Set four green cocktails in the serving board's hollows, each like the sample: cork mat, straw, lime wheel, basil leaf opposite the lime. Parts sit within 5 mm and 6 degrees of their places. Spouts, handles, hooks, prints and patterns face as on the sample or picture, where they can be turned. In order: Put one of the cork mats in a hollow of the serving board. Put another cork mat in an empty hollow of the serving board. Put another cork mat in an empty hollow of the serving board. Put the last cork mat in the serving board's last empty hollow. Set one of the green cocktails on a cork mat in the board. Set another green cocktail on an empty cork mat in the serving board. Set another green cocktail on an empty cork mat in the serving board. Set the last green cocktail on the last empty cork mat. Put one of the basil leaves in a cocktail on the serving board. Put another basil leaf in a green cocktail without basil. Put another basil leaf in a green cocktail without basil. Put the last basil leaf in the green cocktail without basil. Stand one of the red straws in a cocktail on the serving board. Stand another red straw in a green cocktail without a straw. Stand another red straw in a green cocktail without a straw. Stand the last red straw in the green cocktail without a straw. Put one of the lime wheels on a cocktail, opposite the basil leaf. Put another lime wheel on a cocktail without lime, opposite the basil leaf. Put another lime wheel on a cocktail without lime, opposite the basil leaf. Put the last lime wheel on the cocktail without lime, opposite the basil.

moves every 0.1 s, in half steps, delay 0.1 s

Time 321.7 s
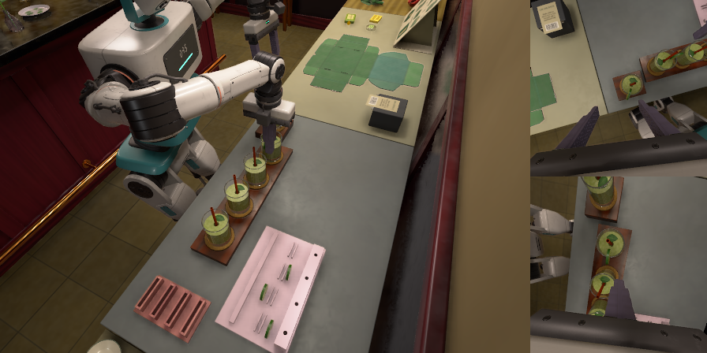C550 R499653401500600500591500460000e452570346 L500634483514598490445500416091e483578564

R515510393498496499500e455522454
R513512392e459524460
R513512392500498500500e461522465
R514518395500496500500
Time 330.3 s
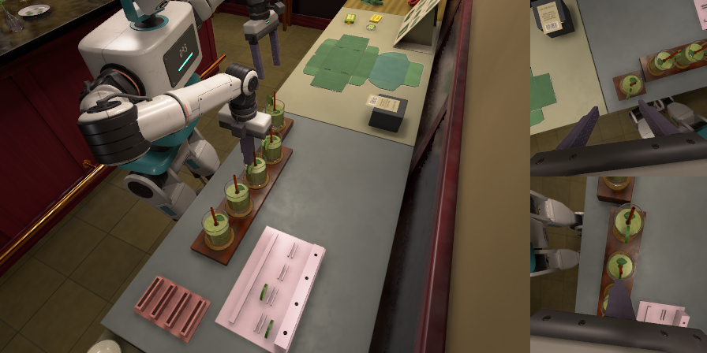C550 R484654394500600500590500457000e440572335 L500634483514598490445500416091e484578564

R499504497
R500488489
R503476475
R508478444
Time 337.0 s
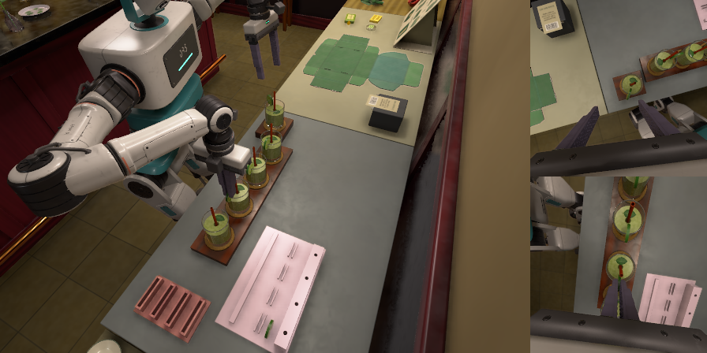C550 R471657368500600500591500458005e413585321 L500634483514598490445500416091e483578564

hold
R500494500
R500464500e495484502
R500438500e494478504
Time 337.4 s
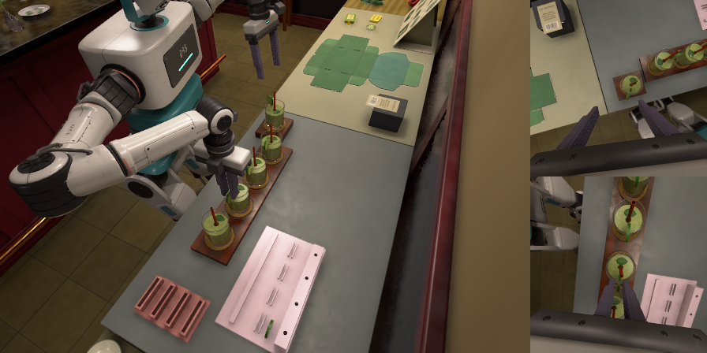C550 R471658368500600500591500458018e413585321 L500634483514598490445500416091e483578564

R499452502e497484503
hold
hold
R500500500500500500482
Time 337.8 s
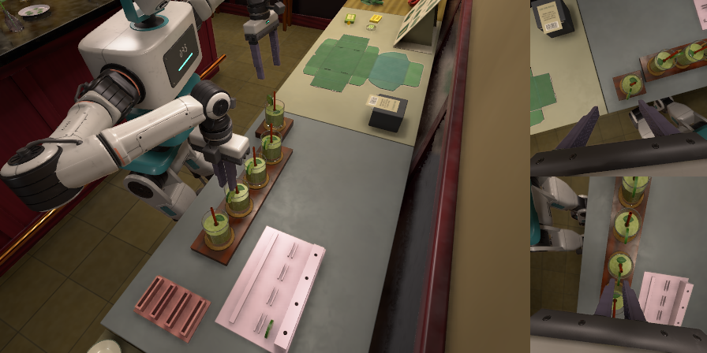C550 R471649368500600500591500458018e412582322 L500634484514598490445500416091e483578564

R500500500
hold
hold
hold
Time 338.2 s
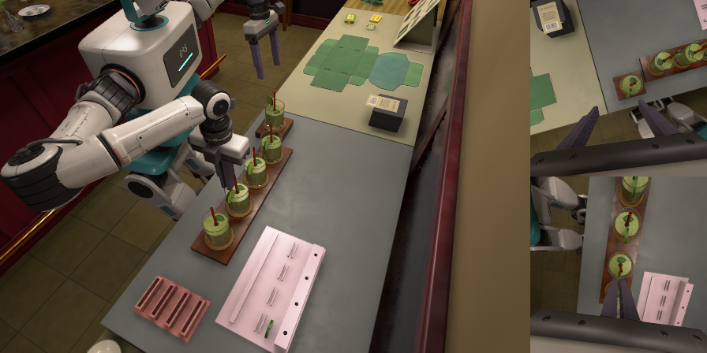C550 R471649368500600500591500458006e412582322 L500634483514598490445500416091e483578564

hold
R500502500
R500516500
R500530500
R501532498
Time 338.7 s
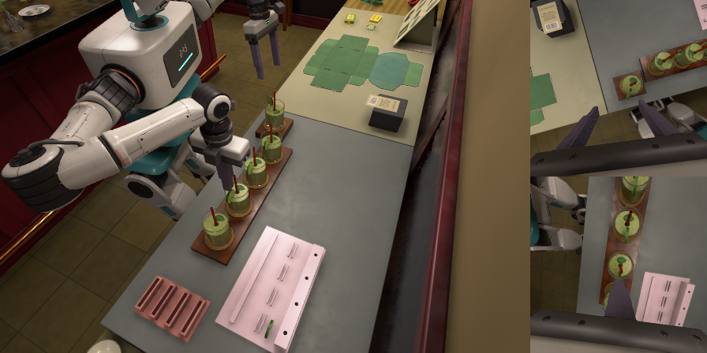C550 R471651368500600500591500458000e412582322 L500634483514598490445500416091e483578564

R500526500
R500516500
R501504498
R503494493
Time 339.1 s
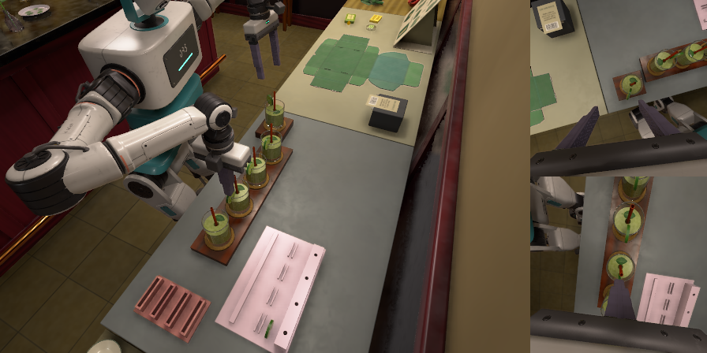C550 R471655368500600500591500458000e412584321 L500634484514598490445500416091e483578564

R506484483
R513480457
R522486431500500500518
R529500410
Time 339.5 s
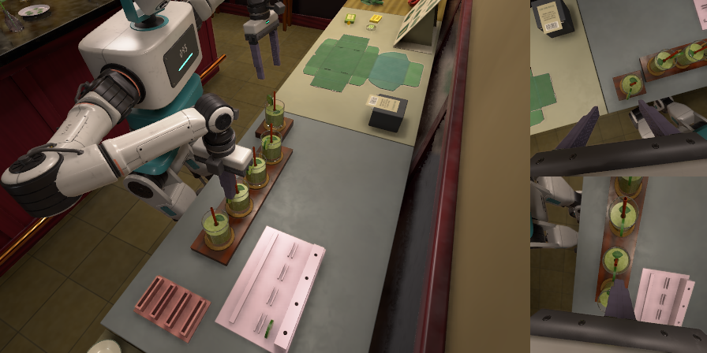C550 R473652362500600500591500458000e410585321 L500634484514598490445500416091e483578564

R533508401500502500500e490510498
R533512397e494502499
R533512397
R535516397
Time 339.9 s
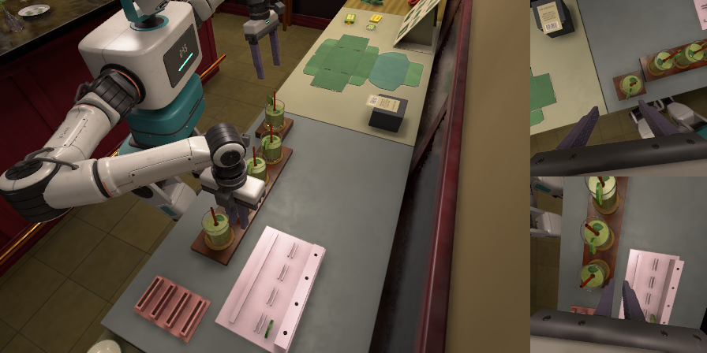C550 R480654340500600501590500457018e408587320 L500634483514598490445500416091e483578564

R535522397
R534528399498502499500
R533532401
R533536401
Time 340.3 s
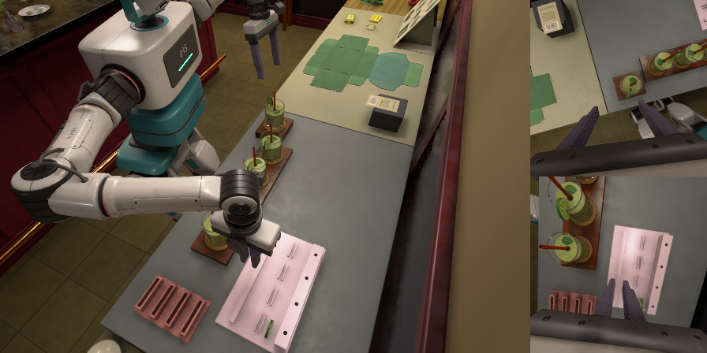C550 R487659318500600501590501456018e412588321 L500634483514598490445500416091e483578564

R534536404
R534536406496502498500
R530534413
R522530436
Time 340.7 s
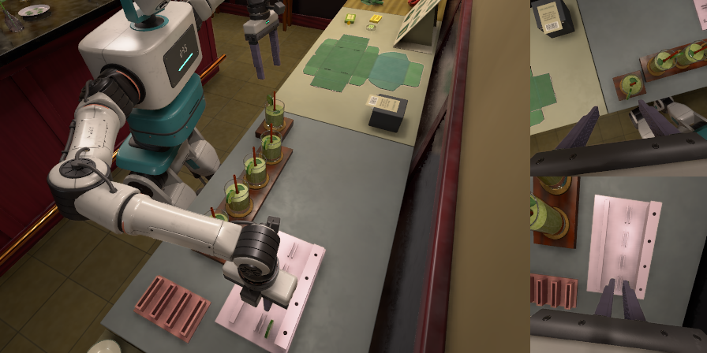C550 R494667297500600501589501455018e423590323 L500634483514598490445500416091e483578564

R515524461
R509518480
R504512491
hold
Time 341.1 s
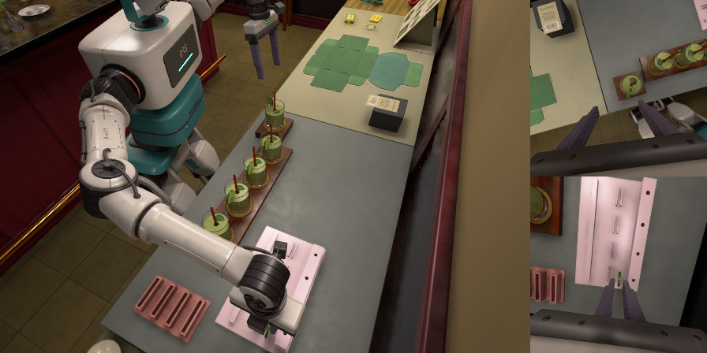C550 R496672289500600500589500455018e431593325 L500634483514598490445500416091e483578564

hold
hold
hold
R502516501500496500500
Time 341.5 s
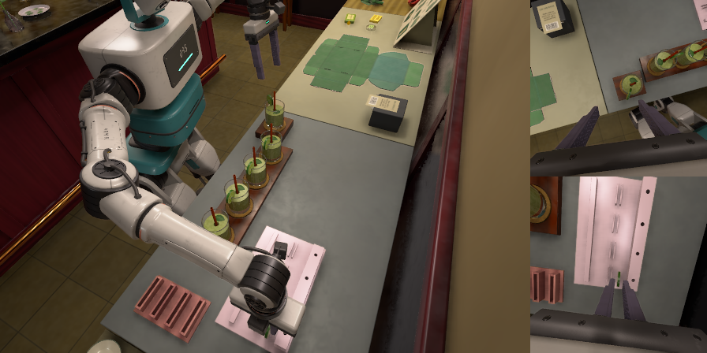C550 R496672289500600500589500455018e431594325 L500634483514598490445500416091e483578564

R503530503500492500500
R503532503e510506502
R502522501500498500500
R500510500
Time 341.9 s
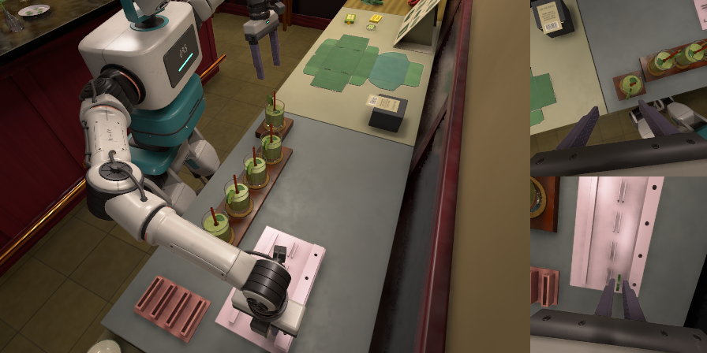C550 R497678289500600500591500458018e433595326 L500634483514598490445500416091e483578564

hold
hold
R501500498500500500489
hold
hold
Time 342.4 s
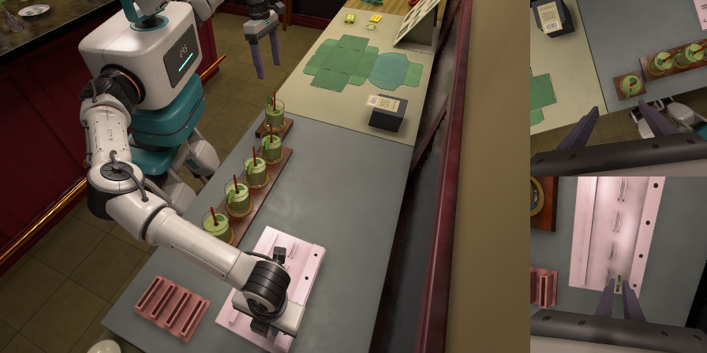C550 R497678289500600500591500459018e433595326 L500634483514598490445500416091e483578564

hold
R499498502
R499482502
R496464505
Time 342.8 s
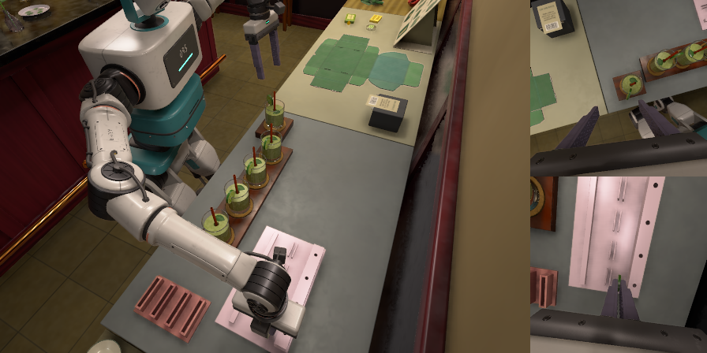C550 R497678289500600500591500459005e433595326 L500634483514598490445500416091e483578564

R484448521
R470438542
R456440559
R448448573
